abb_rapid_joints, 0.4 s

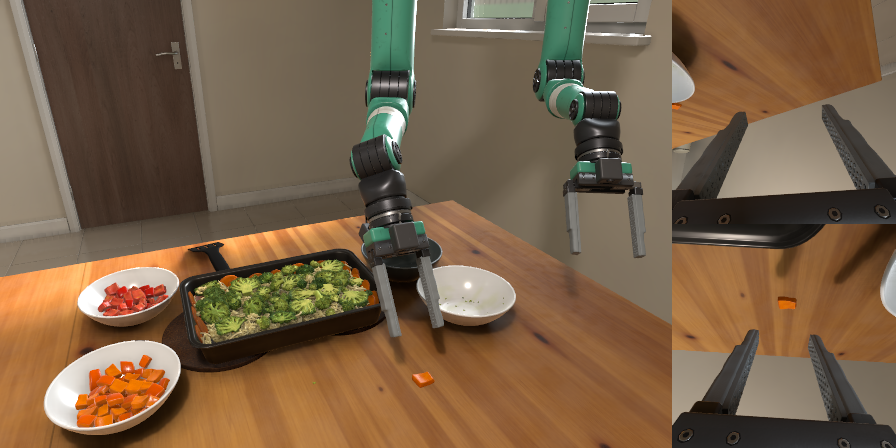R joints 33 -3 86 23 -51 -39, 358 -341 79, 61 -3 -79, 5 100 0, 53. L joints -30 -2 95 0 -52 0, 366 -11 133, 58 -33 -74, 50 87 0, 80. Torso joints 381. Base. Camera 824 -635 468, -85 33 -40, 37 93 -2
T_ROB_R: MoveAbsJ [32.6,-2.7,85.8,22.8,-51.3,-38.8], vmax, fine, tool0;
T_ROB_R: g_MoveTo 53.0;
T_ROB_L: MoveAbsJ [-29.9,-1.9,95.4,0.1,-51.6,0.1], vmax, fine, tool0;
T_ROB_L: g_MoveTo 80.0;
Set_torso [380.9];
Set_base [0.0,0.0,0.0];

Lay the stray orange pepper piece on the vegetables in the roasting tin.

T_ROB_R: MoveAbsJ [31.3,-0.2,79.7,22.5,-48.1,-38.7], vmax, fine, tool0;
T_ROB_L: MoveAbsJ [-29.9,-1.8,94.9,0.1,-51.2,0.0], vmax, fine, tool0;
Set_base [-0.1,0.0,0.0];
